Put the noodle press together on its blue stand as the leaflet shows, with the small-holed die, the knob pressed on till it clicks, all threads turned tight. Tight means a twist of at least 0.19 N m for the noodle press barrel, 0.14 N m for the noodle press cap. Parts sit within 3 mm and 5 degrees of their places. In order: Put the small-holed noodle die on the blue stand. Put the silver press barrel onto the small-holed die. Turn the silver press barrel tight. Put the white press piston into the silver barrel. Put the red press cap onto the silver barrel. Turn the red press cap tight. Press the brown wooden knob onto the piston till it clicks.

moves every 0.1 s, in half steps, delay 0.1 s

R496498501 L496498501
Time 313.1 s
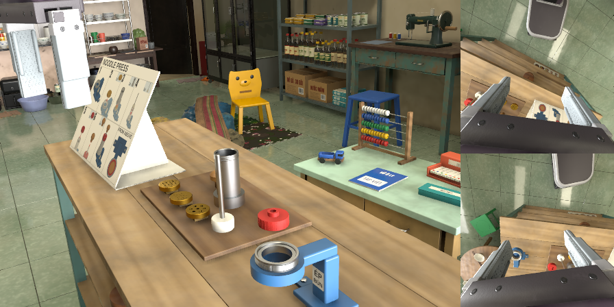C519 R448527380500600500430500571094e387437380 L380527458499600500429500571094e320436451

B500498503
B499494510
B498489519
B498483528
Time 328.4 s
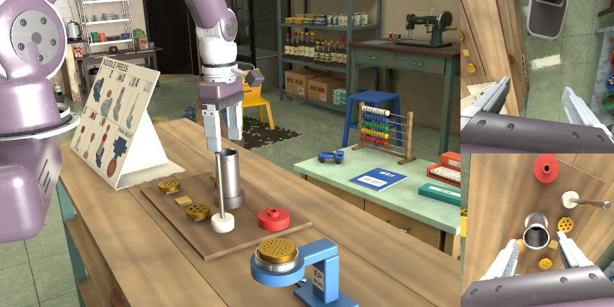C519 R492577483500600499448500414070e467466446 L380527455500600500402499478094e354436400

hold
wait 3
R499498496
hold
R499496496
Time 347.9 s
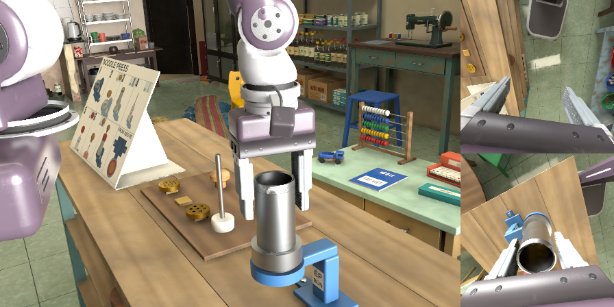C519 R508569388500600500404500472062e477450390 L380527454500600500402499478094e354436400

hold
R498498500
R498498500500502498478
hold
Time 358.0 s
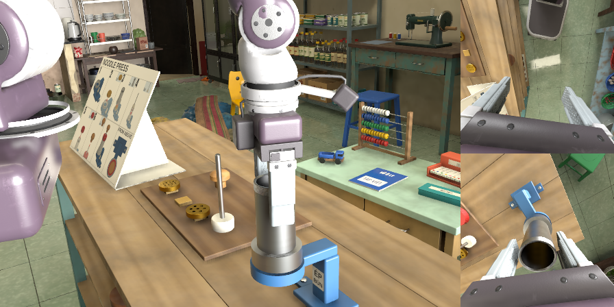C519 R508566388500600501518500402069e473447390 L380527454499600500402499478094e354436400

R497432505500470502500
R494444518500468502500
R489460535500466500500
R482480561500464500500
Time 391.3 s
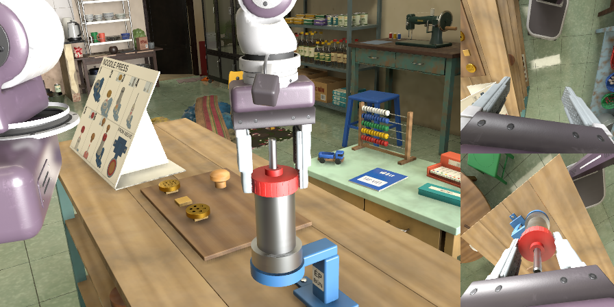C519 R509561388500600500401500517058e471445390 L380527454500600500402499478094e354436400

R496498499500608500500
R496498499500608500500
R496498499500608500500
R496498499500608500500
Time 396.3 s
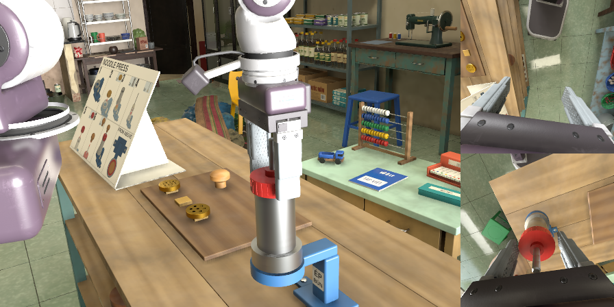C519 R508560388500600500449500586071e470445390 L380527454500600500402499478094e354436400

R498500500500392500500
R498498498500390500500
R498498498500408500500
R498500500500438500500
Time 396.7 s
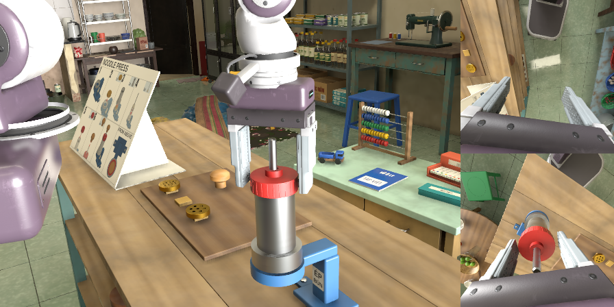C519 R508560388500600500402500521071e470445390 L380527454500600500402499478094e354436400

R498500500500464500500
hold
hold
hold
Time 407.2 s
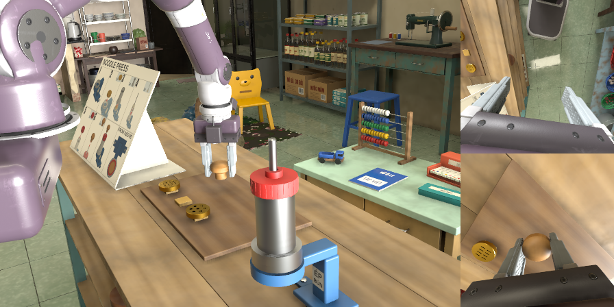C519 R489597497500600501598500479045e467487457 L380527455500600499402499478094e354436400

R515442409498510500500
R515444409498512500500
R515444409498514500500
R515442409498516500500
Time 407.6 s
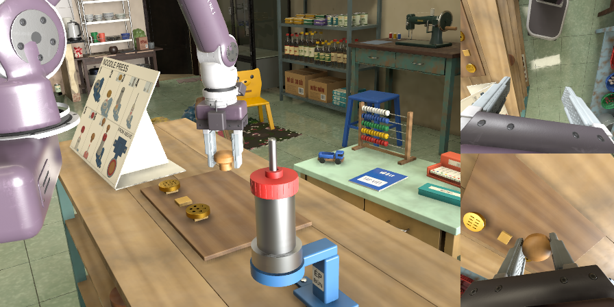C519 R493585477500600501596501471045e470470445 L380527455500600499402499478094e354436400

R515442409498516500500
R515444409498518500500
R515444409496520501500
R515444409496518501500
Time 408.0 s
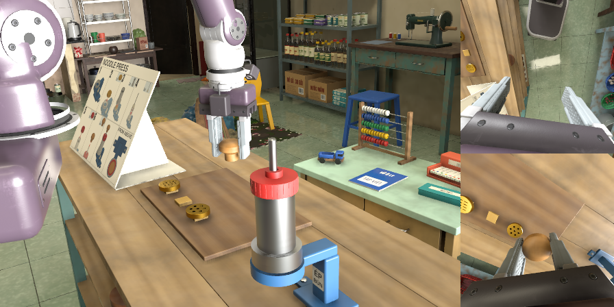C519 R496573458500600501591501458045e470457431 L380527455500600499402499478094e354436400

R515444407498518500500
R515444409498520500500
R515444409498520500500
R515444409498520500500
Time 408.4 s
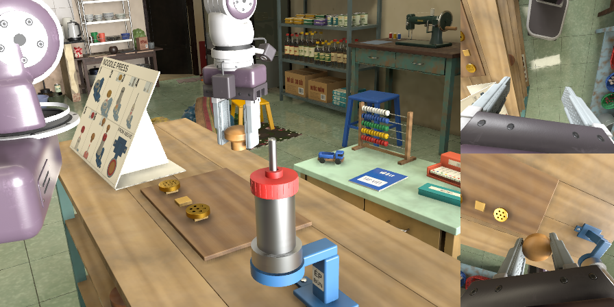C519 R500561438499600501584501445045e467447416 L380527455500600499402499478094e354436400

R517444408498520498500
R517444406496518499500
R515446409496516501500
R515446409498516500500
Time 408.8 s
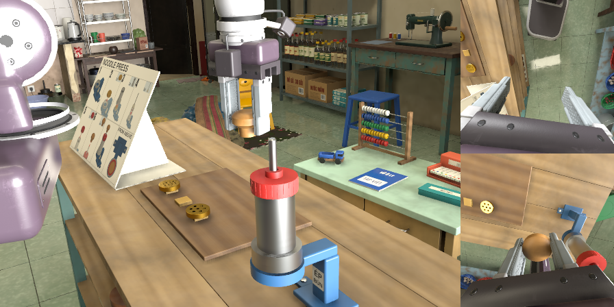C519 R503549419500600501575501434045e460440403 L380527454500600499402499478094e354436400

R515448407498516500500
R515452407496514501500
R515456409496510501500
R515466419498508500500
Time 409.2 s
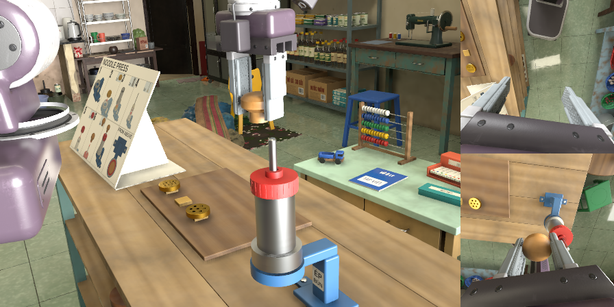C519 R506539399500600501568501427045e455436394 L380527454500600499402499478094e354436400

R510478430498508500500
R508488449498506500500
R504492469498504500500
R501496484
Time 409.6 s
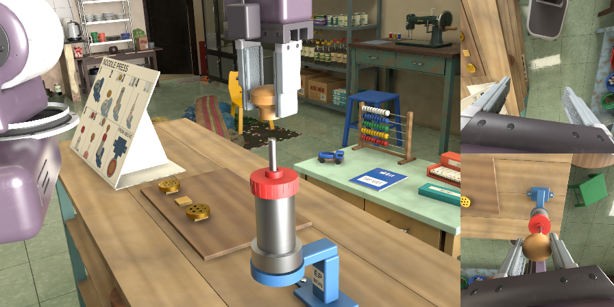C519 R508536387499600501565501424045e455436391 L380527454500600500402499478094e354436400

hold
hold
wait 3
R498498502
hold
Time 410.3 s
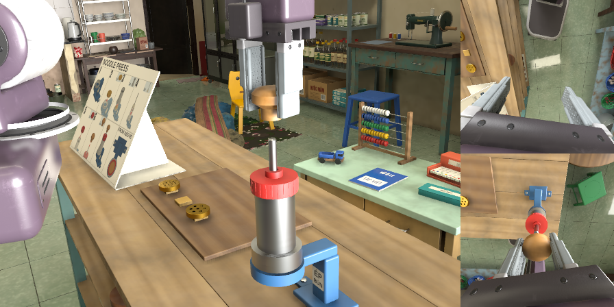C519 R508536387499600500565501424045e455436391 L380527454500600500402499478094e354436400

hold
hold
R498514500
R498528500
R498526500
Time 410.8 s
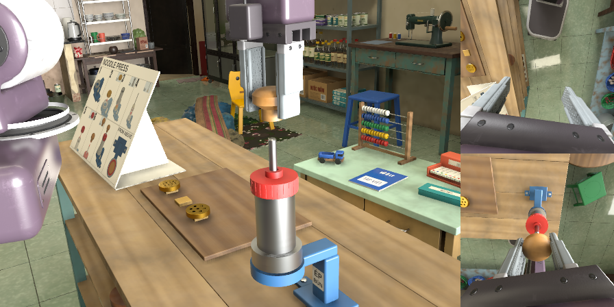C519 R508539387499600500565501424045e457437391 L380527454500600500402500478094e354436400

R498520500500500498500
R496514501
R496510499
R498512498
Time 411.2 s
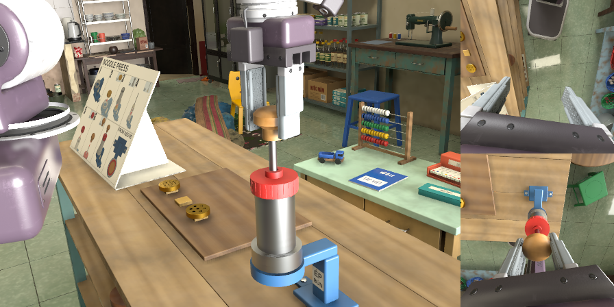C519 R508543388500600500565500424045e459438391 L380527454500600500402499478094e354436400

R498514500
R498512500
R498508498
R498504498
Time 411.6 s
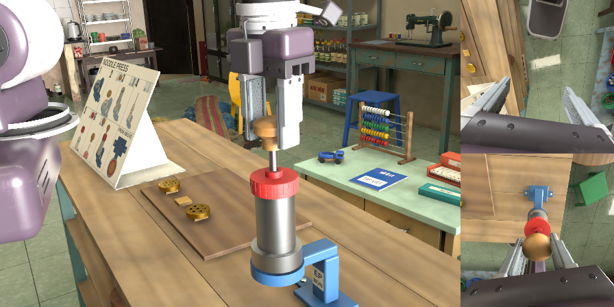C519 R508546387500600500565500424045e461439391 L380527454500600500402499478094e354436400

hold
hold
R498510500
R498516500
R498520498
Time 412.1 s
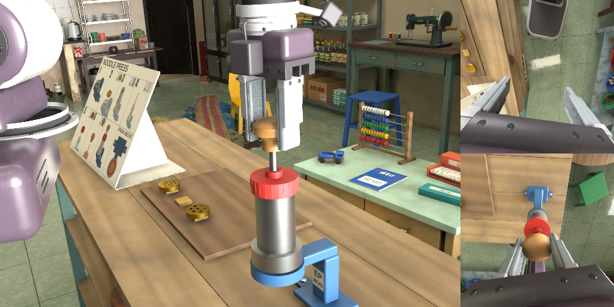C519 R508546387500600500565500424045e461439391 L380527454500600500402500478094e354436400

R498522498
R498524500
R498522500
hold
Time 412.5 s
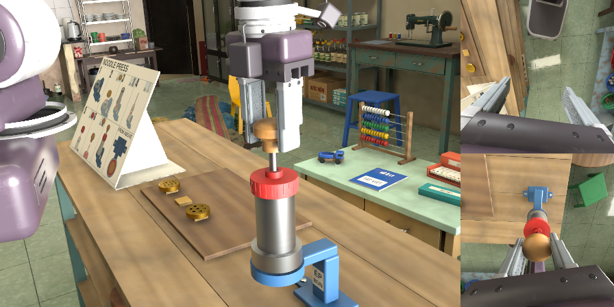C519 R508547387501600500565500424045e461439391 L380527454500600500402500478094e354436400

hold
R498510500
R498498500
R498480500
R498460498
R496448499
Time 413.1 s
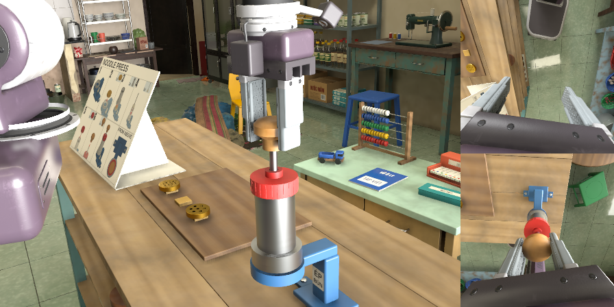C519 R509544388500600500565500424045e458438391 L381527454499600500402499478094e354436400

R496448499
R496466499
hold
R500498500
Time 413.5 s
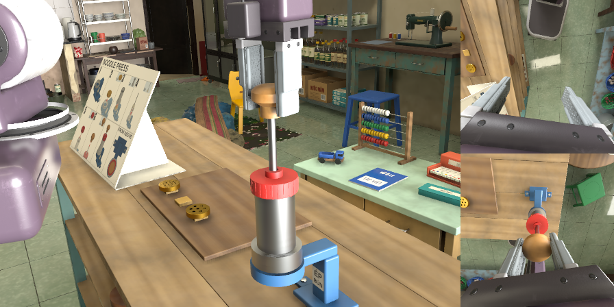C519 R508536387500600500565500424045e454436391 L380527454500600500402500478094e354436400

hold
hold
hold
R496518499
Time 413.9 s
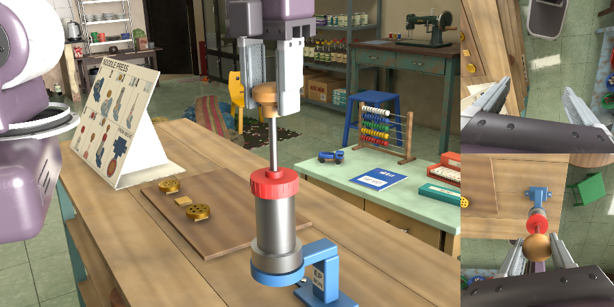C519 R508536388500600500565500424045e454436391 L380527454500600500402499478094e354436400

R498538498
R498540500
R498534500
R498522498
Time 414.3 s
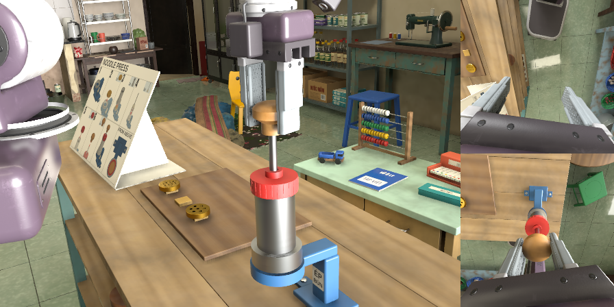C519 R508543388499600500565500424045e459438391 L380527454499600500402499478094e354436400

R496512499
R496506499
R498502500500500500535
hold
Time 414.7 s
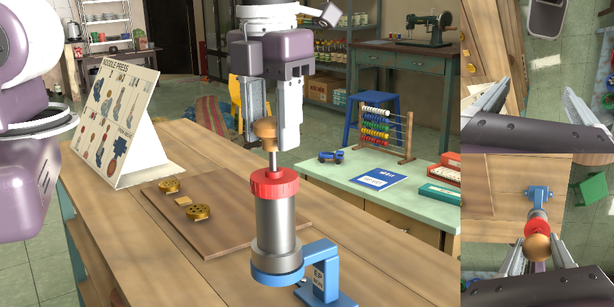C519 R508546387500600500565500424045e461439391 L380527454500600500402500478094e354436400

hold
R498498498
R498494498
R498476498
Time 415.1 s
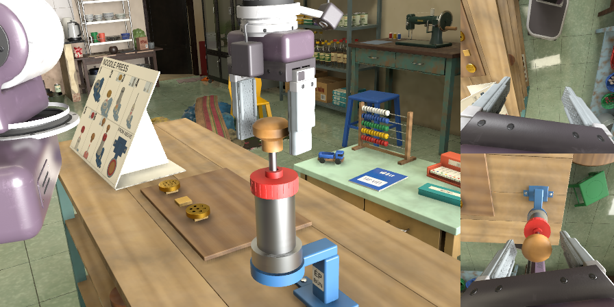C519 R508546387499600500565500424080e461439391 L380527454500600500402499478094e354436400

R496454499
R486442501
R474440502
R447444501e433474504 Le500500500
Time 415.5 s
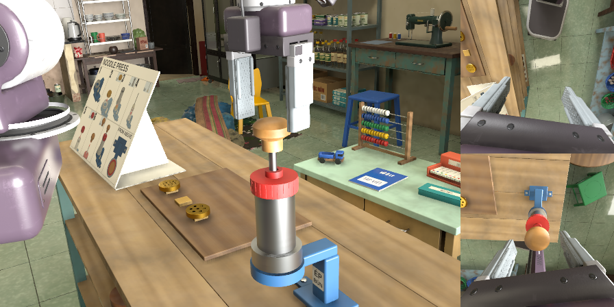C519 R507536388500600500565500424080e451435391 L380527454499600500402499478094e354436400

R425452502e417474505
R421472505e421484505
R429490503e436492506
R447500501e458498503
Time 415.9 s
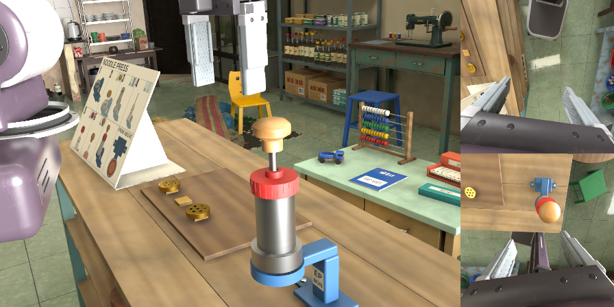C519 R492528388501600500565500424080e434431392 L380527454500600500402499478094e354436400

R467504501e474500502
R484504501e490500500
R494500499e498500500
R498498498e500498500
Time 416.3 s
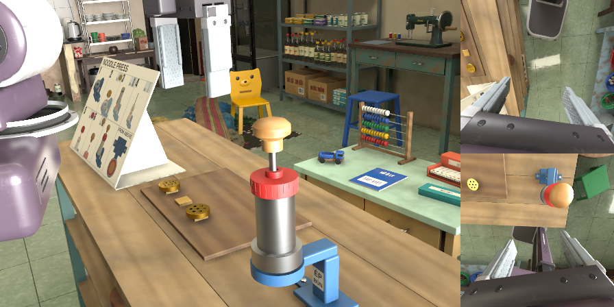C519 R486529389500600500565500424080e430431393 L380527454500600500402499478094e354436400

Re502500500
hold
hold
hold
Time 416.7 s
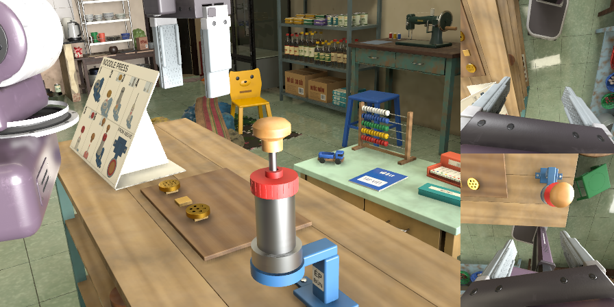C519 R486529389499600500565500424080e430431393 L380527454500600500402499478094e354436400

hold
hold
hold
hold
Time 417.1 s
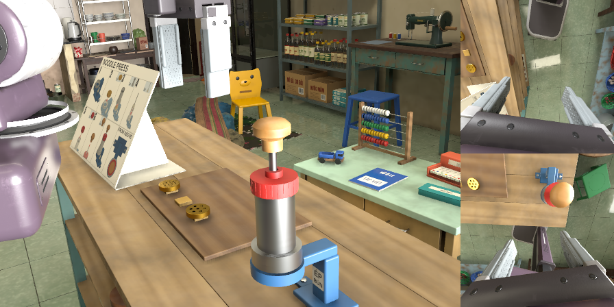C519 R486529389499600500565500424080e430431393 L380527454500600500402499478094e354436400

done
